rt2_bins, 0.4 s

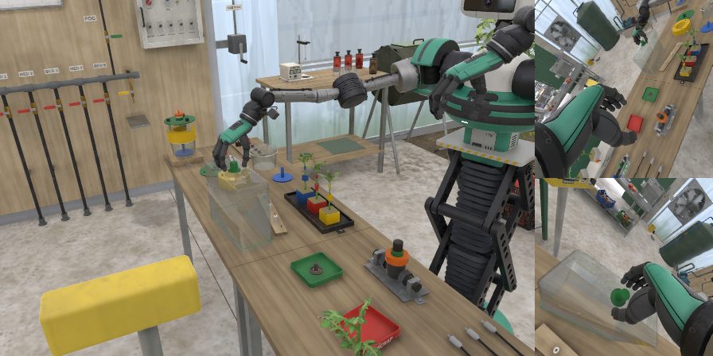R 712 -422 234, 7 -1 -100, 98 -17 7, 52, tips 15 14 125, 21 81 125, 4 80 125, -12 81 122, -27 83 109. L 496 141 459, 7 -1 -100, -64 76 -6, 58, tips 15 -10 124, 21 -83 126, 4 -83 126, -12 -84 122, -28 -85 109. Base. Camera 1377 601 743, -56 -72 -42, -78 63 -5

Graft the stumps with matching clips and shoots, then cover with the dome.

0 128 128 128 128 128 128 197 128 144 128 129 120 129 127 119 130 128 128 128 128 128 128 128 128 128 128 128 128 102 128 128 128 128 128 128 128 128 128 128 128 128 128 128 128 128 128 128
